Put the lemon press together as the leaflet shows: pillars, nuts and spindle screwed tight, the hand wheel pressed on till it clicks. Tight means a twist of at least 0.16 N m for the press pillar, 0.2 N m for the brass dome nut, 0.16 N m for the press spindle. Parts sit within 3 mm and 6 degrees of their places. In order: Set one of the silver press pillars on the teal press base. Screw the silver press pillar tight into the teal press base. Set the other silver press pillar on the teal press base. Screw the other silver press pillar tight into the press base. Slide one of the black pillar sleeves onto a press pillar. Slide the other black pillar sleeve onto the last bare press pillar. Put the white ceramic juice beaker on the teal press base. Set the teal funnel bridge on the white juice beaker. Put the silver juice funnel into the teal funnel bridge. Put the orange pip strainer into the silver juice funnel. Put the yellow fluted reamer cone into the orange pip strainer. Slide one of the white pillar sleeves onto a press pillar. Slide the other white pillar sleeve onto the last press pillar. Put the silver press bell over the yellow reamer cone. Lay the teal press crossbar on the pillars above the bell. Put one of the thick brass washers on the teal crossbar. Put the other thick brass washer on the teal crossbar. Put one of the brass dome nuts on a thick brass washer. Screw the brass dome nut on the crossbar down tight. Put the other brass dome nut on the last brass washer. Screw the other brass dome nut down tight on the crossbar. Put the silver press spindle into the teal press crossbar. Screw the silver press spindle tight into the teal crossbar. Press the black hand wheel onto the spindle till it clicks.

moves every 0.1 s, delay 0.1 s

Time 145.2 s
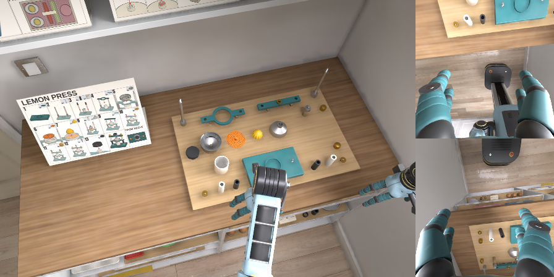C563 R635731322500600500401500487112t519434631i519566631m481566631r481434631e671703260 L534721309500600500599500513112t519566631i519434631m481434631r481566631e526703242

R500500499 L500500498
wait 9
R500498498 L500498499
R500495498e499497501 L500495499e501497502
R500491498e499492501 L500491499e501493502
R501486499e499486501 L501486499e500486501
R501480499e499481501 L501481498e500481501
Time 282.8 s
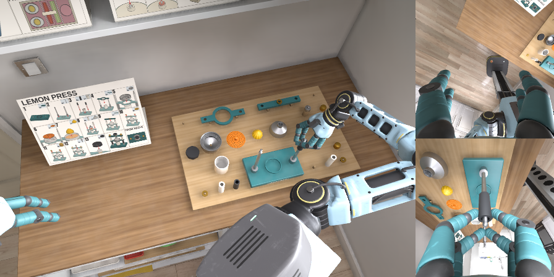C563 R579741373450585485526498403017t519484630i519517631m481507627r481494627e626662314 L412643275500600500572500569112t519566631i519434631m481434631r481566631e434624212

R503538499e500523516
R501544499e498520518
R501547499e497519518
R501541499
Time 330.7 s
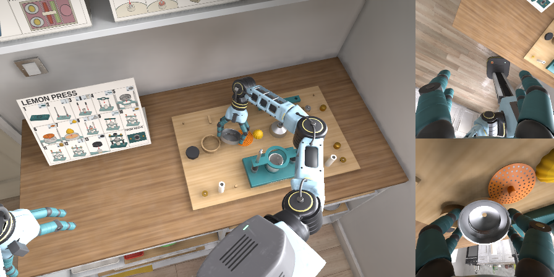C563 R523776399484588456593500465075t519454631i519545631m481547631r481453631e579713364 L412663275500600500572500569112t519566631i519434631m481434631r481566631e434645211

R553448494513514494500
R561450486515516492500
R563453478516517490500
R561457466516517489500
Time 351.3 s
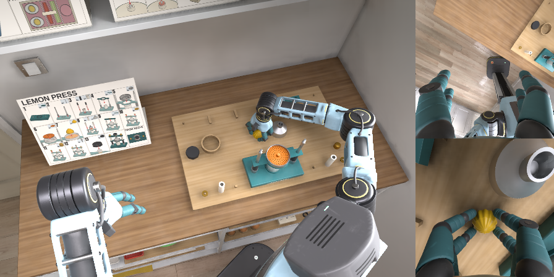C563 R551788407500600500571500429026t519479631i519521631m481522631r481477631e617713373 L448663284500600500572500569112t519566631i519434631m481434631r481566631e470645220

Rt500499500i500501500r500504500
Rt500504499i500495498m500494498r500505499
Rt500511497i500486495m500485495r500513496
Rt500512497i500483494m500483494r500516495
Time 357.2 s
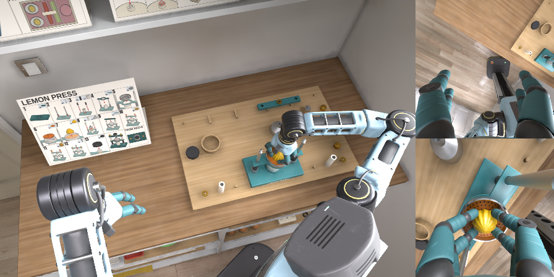C563 R563758368500600500570500429019t519482630i519518630m481519630r481481630e640700362 L448663284500600500572500569112t519566631i519434631m481434631r481566631e470645220

Ri501479491m501480492r501521492e500500500
Ri501479491m501480492r501521492e500500500
Ri501479490m501480492r501520491e500501500
Ri501479490m501480492r501520491e500501500
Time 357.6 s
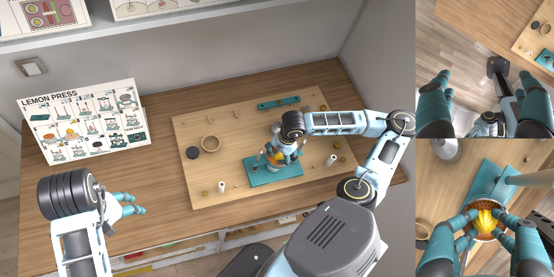C563 R563758368500600500570500429019t519482630i519518630m481519630r481481630e639700362 L448663284500600500572500569112t519566631i519434631m481434631r481566631e470645220

Ri501479491m501480492r501521491e500501500
R500499499i501479491m501480492r501520491e500500500
Ri501479491m501480492r501520491e500500500
Ri501479491m501480492r501520491e500500500
Ri501479491m501480492r501520491
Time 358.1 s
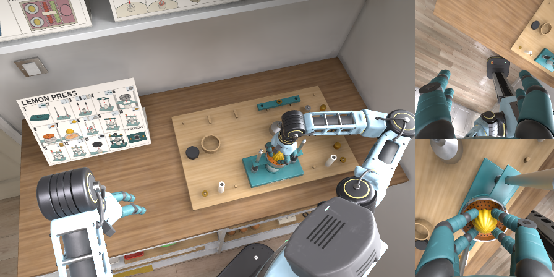C563 R563758368500600500570500429019t519482630i519518630m481519630r481481630e639700362 L448663284500600500572500569112t519566631i519434631m481434631r481566631e470645220

Ri501479491m501480492r501520492
Ri501479491m501480492r501520492
Ri501479491m501480492r501520492
Ri501479491m501480492r501521492
Ri501479491m501480492r501521492
Ri501479491m501480492r501521491
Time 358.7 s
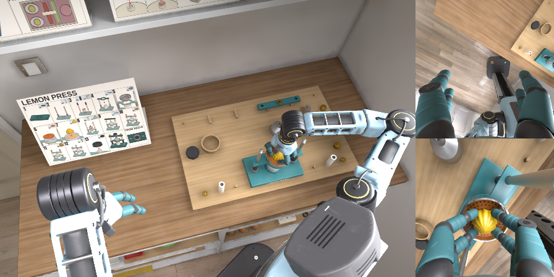C563 R563758368500600500570500429019t519482630i519518630m481519630r481481630e639700362 L448663284500600500572500569112t519566631i519434631m481434631r481566631e470645220

Ri501479491m501480492r501521491
Ri501479491m501480492r501521491
Ri501479491m501480492r501521491e500499500
Ri501479491m501480492r501521491
Ri501479491m501480492r501521491
Ri501479491m501480492r501521491
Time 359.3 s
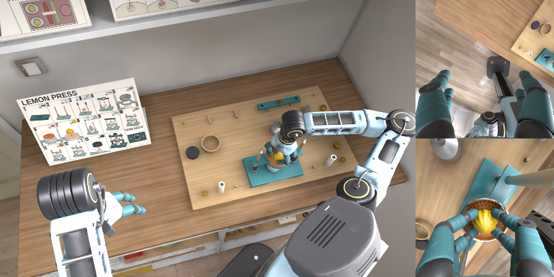C563 R563758368500600500570500429019t519482630i519518630m481519630r481481630e639700362 L448663284500600500572500569112t519566631i519434631m481434631r481566631e470644220

Ri501479491m502480492r501521491
Ri502479491m502480492r502521491
Ri502479491m502480492r502521491
Ri502479491m502480492r502521491
Ri502479491m502480492r502521491
Rt499509497i501485494m501486495r501515494
R500500499500499500500t500503499i500496499m500496499r500504499
Rt500499500i500501500m500501500r500499500
Rt500497500i500503500m500503500r500497500
R501497499t500495500i500504500m500504500r500495500
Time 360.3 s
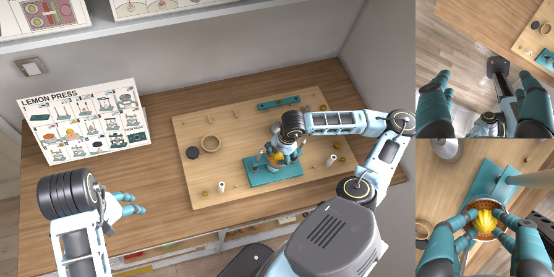C563 R563758368500600500571500429022t519481630i519519631m481520631r481480631e639700362 L448663284500600500572500569112t519566631i519434631m481434631r481566631e470644220

R501487499
R500474499500501500500t500499500i500501500m500501500r500498500
R499458498500501501500t500499500i500501500m500501500
R496445497499501501500i500502500
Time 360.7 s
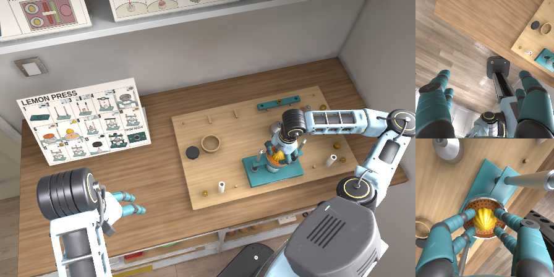C563 R563755368500600500571500430030t519477630i519523631m481524631r481475631e640699362 L448663284500600500572500569112t519566631i519434631m481434631r481566631e470644220

R488434493498500502500t500498500
R479431489497500502500m500501500
R464438482497500502500t500499500
R451451476497500503500t500499500
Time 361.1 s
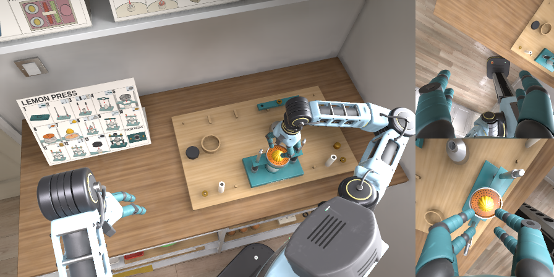C563 R560737367498600499570500429033t519476630i519525631m481524631r481475631e636698365 L448663284500600500572500569112t519566631i519434631m481434631r481566631e470644220

R439472470497500503500t500500501e428504532
R433492467496500503500
R431511465496500504500
R432526465496500504500
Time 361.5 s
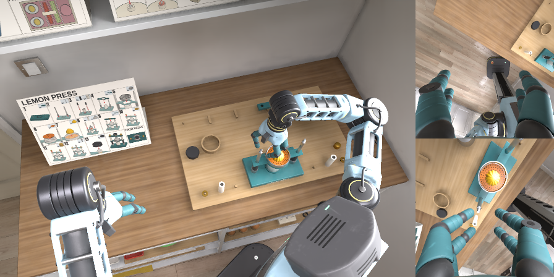C563 R544726359495600495570500429033t519475631i519525631m481525631r481475631e616700375 L448663284500600500572500569112t519566631i519434631m481434631r481566631e470644220

R436538467497500504500
R441547469497500505500
R446556472497500505500
R452562475497500505500
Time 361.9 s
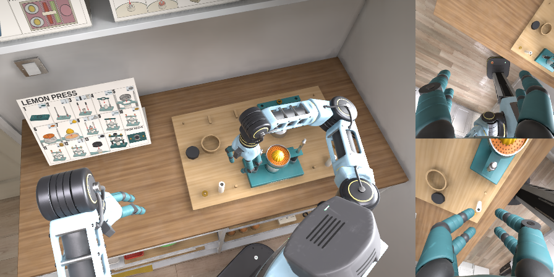C563 R524735349493599491570499429033t519475631i519525631m481525631r481475631e596705377 L448663283500600500572500569112t519566631i519434631m481434631r481566631e470644220

R461566479497500505500
R471566484
R483558489
R492547494
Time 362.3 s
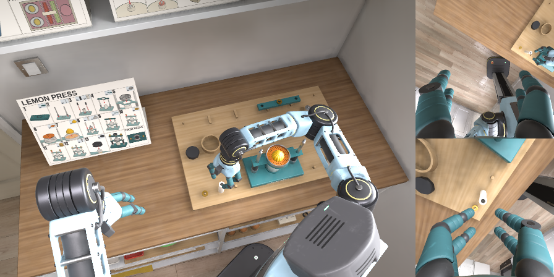C563 R510754343489599488570499429033t519475631i519525631m481525631r481475631e587714375 L448663283500600500572500569112t519566631i519434631m481434631r481566631e470644220

R498530496
R500516498
hold
hold
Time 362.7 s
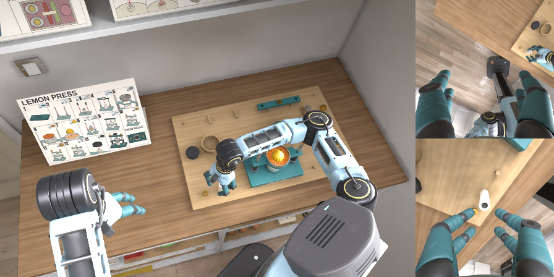C563 R508766341488598488570500429033t519475631i519525631m481525631r481475631e586719373 L448663283500600500572500569112t519566631i519434631m481434631r481566631e470644219

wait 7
R501500500
hold
hold
Re500495502
Re500487504
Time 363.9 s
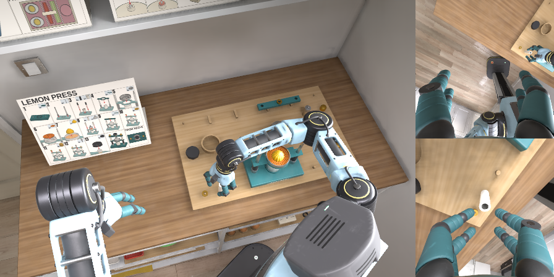C563 R508767341488598488570500429033t519475631i519525631m481525631r481475631e587719373 L448663283500600500572500569112t519566631i519434631m481434631r481566631e470644220

Re499478506
Re498470507
R501499500e498471506
Re499479504
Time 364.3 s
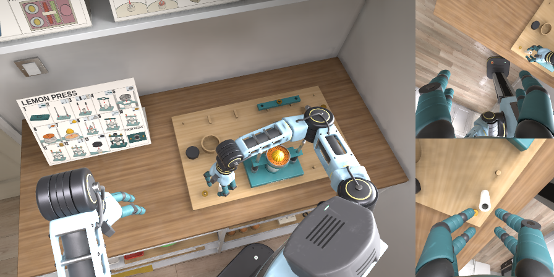C563 R508767341487598488571500429033t519475631i519525631m481525631r481475631e586714375 L448663283500600500572500569112t519566631i519434631m481434631r481566631e470644220

hold
hold
hold
hold
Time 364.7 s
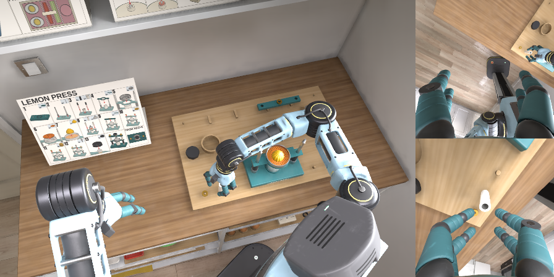C563 R508767341487598488570500429033t519475631i519525631m481525631r481475631e586709376 L448663283500600500572500569112t519566631i519434631m481434631r481566631e470644219

R502508500
R503516501
R503521501
R502520500
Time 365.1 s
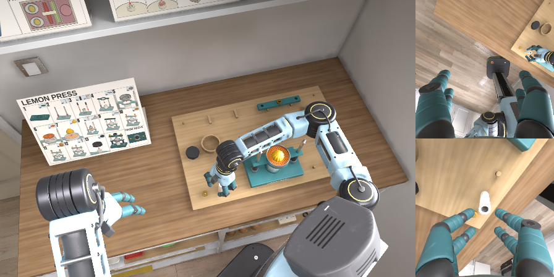C563 R508769341488598488570500429033t519475631i519525631m481525631r481475631e586709376 L448663283500600500572500569112t519566631i519434631m481434631r481566631e470644219

R502514500
hold
hold
Rt499505499i500495500m500495500r500505500
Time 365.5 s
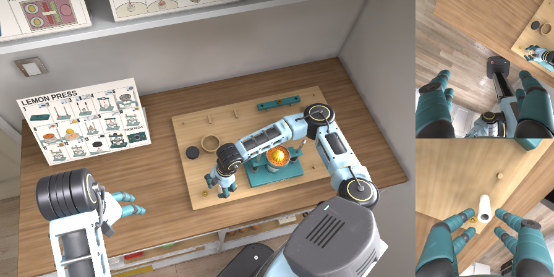C563 R508774342488598488570500429033t519475631i519525631m481525631r481475631e586711375 L448663283500600500572500569112t519566631i519434631m481434631r481566631e470644219

Rt499505499i500490500m500490500r500510500
Rt500505500i500494500m500495500r500506500
Rt500504500i500496500m500495500r500504500
Rt500504500i500497500m500497500r500503500
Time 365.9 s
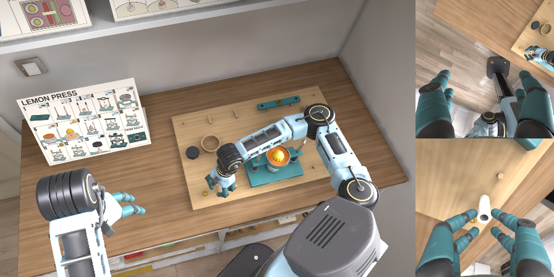C563 R508774342488598488570500429021t518480631i519518631m481518631r481482631e586711375 L448663283500600500572500569112t519566631i519434631m481434631r481566631e470644219

Rt500501500i500499500m500499500r500501500
Rt500503499i500493498m500494498r500506498
Rt500506497i500488495m500490496r500510496
hold
Rt500507498i500488496m500492497r500508498
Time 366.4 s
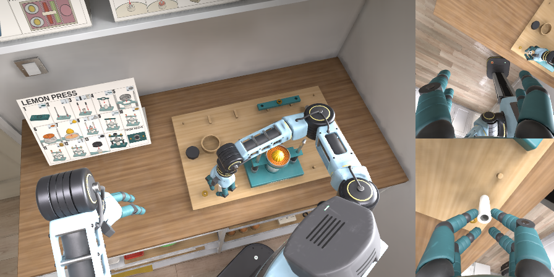C563 R508774342488598488570500429018t518482630i519517631m481513629r481488629e586711375 L448663283500600500572500569112t519566631i519434631m481434631r481566631e470644219

Rt500508498r500504499
hold
Ri500488496m500497499r500503499
hold
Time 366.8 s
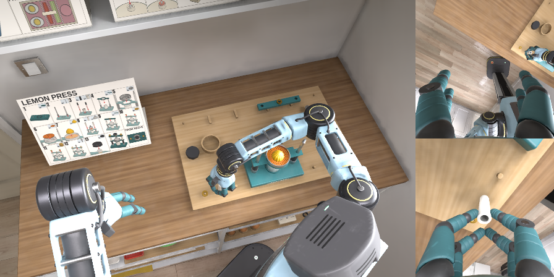C563 R508774342488598488570500429017t518483630i519516630m481507627r481493628e586712375 L448663283500600500572500569112t519566631i519434631m481434631r481566631e470644219

Ri500487495
Ri500486495m500496499
hold
R500498499t500509497m500496498r500504498
R500489499m500496498
R501477500i500486494m500495498r500505498
R504464502500501500500i500485494
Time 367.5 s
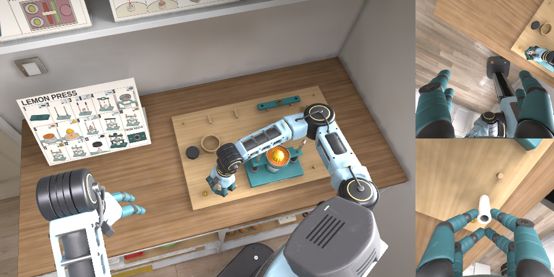C563 R508773342488598488570500429016t518483630i519516631m481506627r481494628e586711375 L448663283500600500572500569112t519566631i519434631m481434631r481566631e470644219

R509454505500502500500
R518444510500504500500
R527437515500507500500
R535433520500509500500
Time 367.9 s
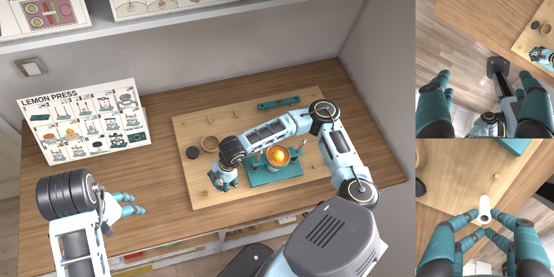C563 R510761343487598488569500428016t518483630i519516631m481506628r481494628e589706376 L448663283500600500572500569112t519566631i519434631m481434631r481566631e470644219

R540432522499510499500
R543432524499511499500
R544433525499511499500e542475495
R545434526500511499500e542477493
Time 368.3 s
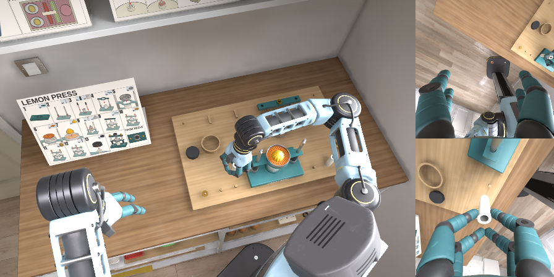C563 R521740350485598489561500421016t518483630i519516631m481506628r481494628e601699377 L448663283500600500572500569112t519566631i519434631m481434631r481566631e470644219

R545437525500510499500
R541446523500508499500
R535458519
R524478513500503499500
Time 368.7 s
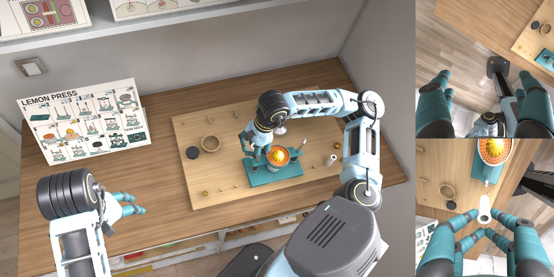C563 R534721358484598491552501415016t518483630i519516631m481506628r481494628e614692375 L448663284500600500572500569112t519566631i519434631m481434631r481566631e470644219

R514496507
R507504503
hold
hold
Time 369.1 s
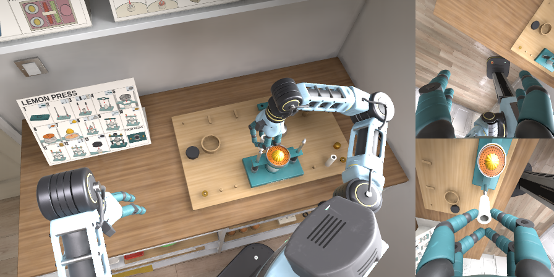C563 R540717362484598491550500413016t518483630i519516631m481506628r481494628e619692373 L448663284500600500572500569112t519566631i519434631m481434631r481566631e470644219

hold
hold
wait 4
R501504498499500501500
R502508497499500502500
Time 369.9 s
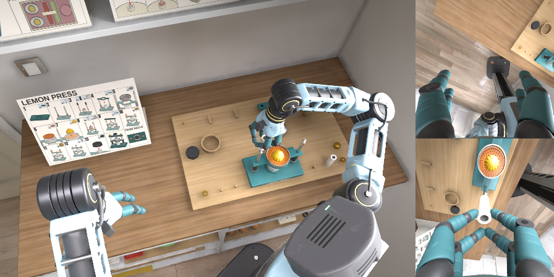C563 R540717362485598491550500413016t518483630i519516631m481506628r481494628e619692373 L448663284500600500572500569112t519566631i519434631m481434631r481566631e470644219

R503512497
R503514498
R501519498
R501524499
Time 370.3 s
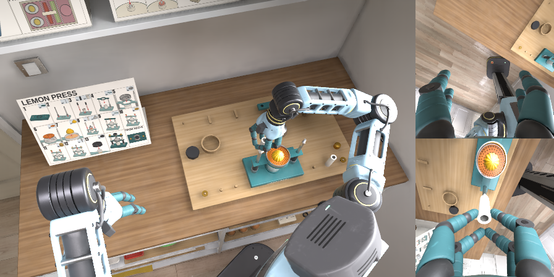C563 R541721361483598490550500413016t518483630i519516631m481506628r481494628e621693373 L448663284500600500572500569112t519566631i519434631m481434631r481566631e470644219

R500535499
R501543499
R501549498
R501550499
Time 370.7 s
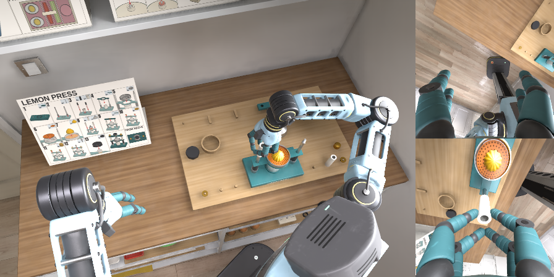C563 R540732361483598490550500413016t518483630i519516631m481506628r481494628e623696372 L448663284500600500572500569112t519566631i519434631m481434631r481566631e470644219

R501542498
R501531498
R501518498
hold
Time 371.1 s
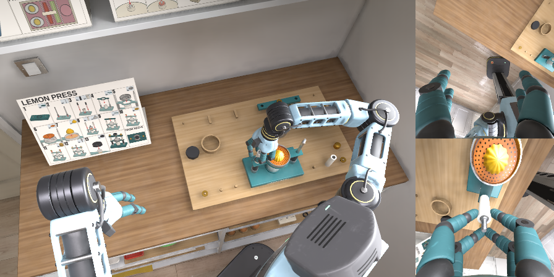C563 R541745361483598490550500413016t518483630i519516631m481506628r481494628e626699371 L448663284500600500572500569112t519566631i519434631m481434631r481566631e470644219

hold
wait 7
Rt500505499i500492498m500497499r500503499
R500500498500499500500t500499500i500499500m500501500r500501500
Rt500498500i500502500m500502500r500498500
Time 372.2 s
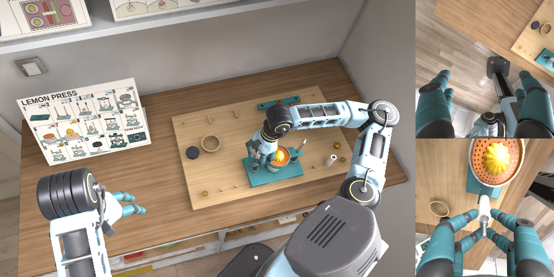C563 R541746361483598490550500413017t518483631i519516631m481507628r481493628e626699371 L448663284500600500572500569112t519566631i519434631m481434631r481566631e470644219

R500498499t500496500i500504500m500504500r500496500
R500488499t500493500i500508500m500512501r500487501
R500476499500501501500t500492500i500508500m500514502r500486502
R500466499t500497500i500505500m500512502r500487502
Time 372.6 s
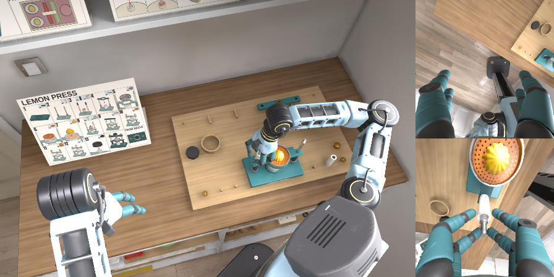C563 R540744361483598490550500414028t518477631i519521631m481514629r481486629e626699371 L448663284500600500572500569112t519566631i519434631m481434631r481566631e470644219

R503462499500501500500m500508502r500492502
R512466500i500501500
R524472502m500503501r500497501
R543478504500502500500
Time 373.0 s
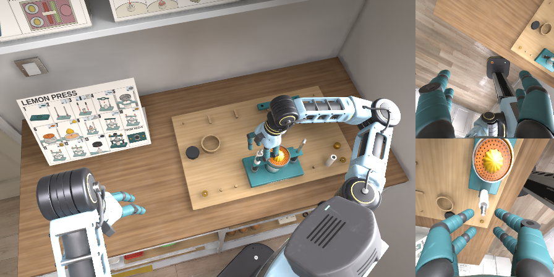C563 R542734361483598491550500413033t518475631i519525631m481523631r481477631e625697371 L448663284500600500572500569112t519566631i519434631m481434631r481566631e470644219

R560481506500504500500
R573484508500506499500e561498453
R580488509500507499500e562503443
R583494509500507498500
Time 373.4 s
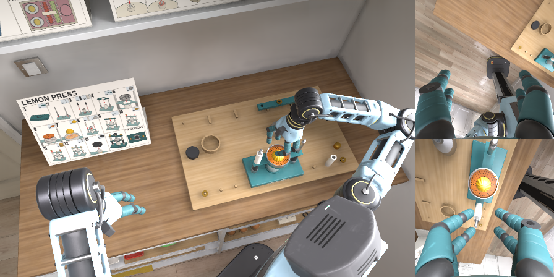C563 R559728364482598492546501411034t518475631i519525631m481524631r481475631e640695362 L448663284500600500572500569112t519566631i519434631m481434631r481566631e470644219

R584500509500507498500
R583508508499507498500
R582517508499507498500e535512422
R579527507500508498500e525510425
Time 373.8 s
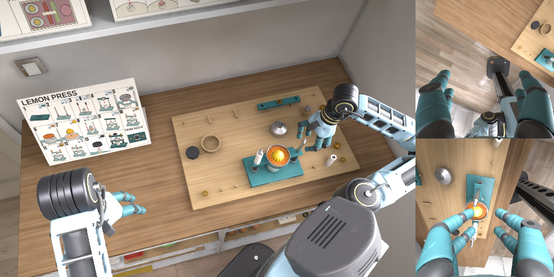C563 R585728368482598493539500408034t518475631i519525631m481524631r481475631e657698341 L448663284500600500572500569112t519566631i519434631m481434631r481566631e470644220

R574538507500508498500e518512430
R565551505500508498500
R554562504500507498500
R540570503500506498500e503502464
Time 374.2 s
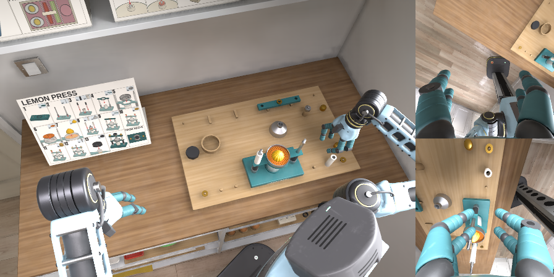C563 R606740371482598494531500405034t518475631i519525631m481525631r481475631e664701319 L448663284500600500572500569112t519566631i519434631m481434631r481566631e470644220

R528572501501505498500e501504476
R517563500
R509551498
R505533498501501499500
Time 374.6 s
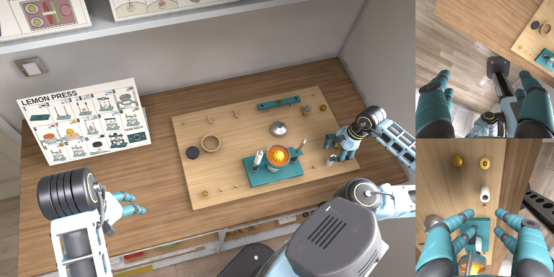C563 R615761372482598494526499404034t518475631i519525631m481525631r481475631e665702310 L448663284500600500572500569112t519566631i519434631m481434631r481566631e470644220

hold
hold
hold
hold
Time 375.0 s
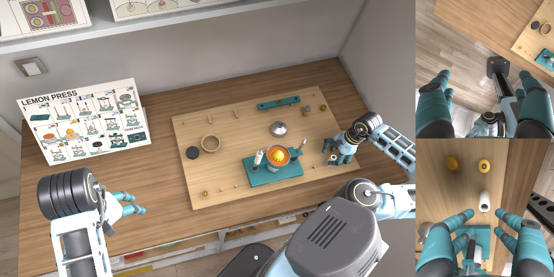C563 R616767372483598495526500403034t518475631i519525631m481525631r481475631e665702310 L448663284500600500572500569112t519566631i519434631m481434631r481566631e470644220

R500500499
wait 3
R500507499
R500515500
R500519500
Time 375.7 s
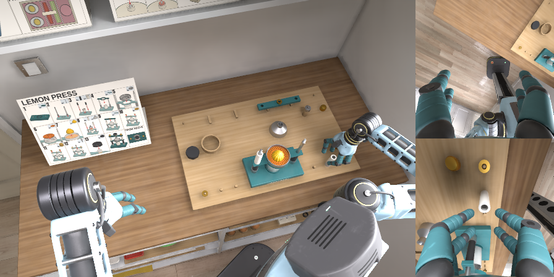C563 R616768371483598495526500403034t518475631i519525631m481525631r481475631e665702310 L448663284500600500572500569112t519566631i519434631m481434631r481566631e470644220

R501518500e500503503
R501512499e500504500
hold
hold
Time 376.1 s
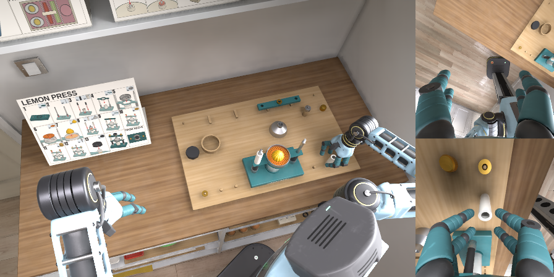C563 R616773372483598495526500403034t518475631i519525631m481525631r481475631e665703311 L448663284500600500572500569112t519566631i519434631m481434631r481566631e470644220

Rt500505500i500494500m500495500r500505500
R500500499t500510500i500490500
Rt500504500i500495500m500495500r500505500
Rt500504500i500495500m500495500r500505500
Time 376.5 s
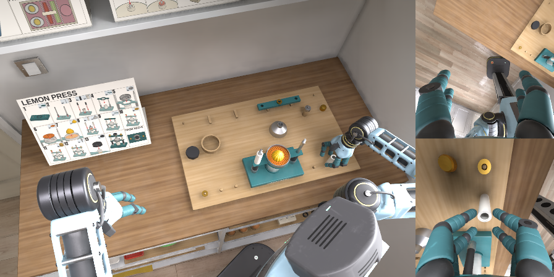C563 R616774372483598495526500403021t518481631i519519631m481521631r481479631e665703311 L448663284500600500572500569112t519566631i519434631m481434631r481566631e470644220

Rt500499500i500499500m500495500r500505500
Rt500501499i500497499m500498499r500502499
Rt500505498i500492497m500494497r500506497
Rt500506498i500491497m500493497r500507497
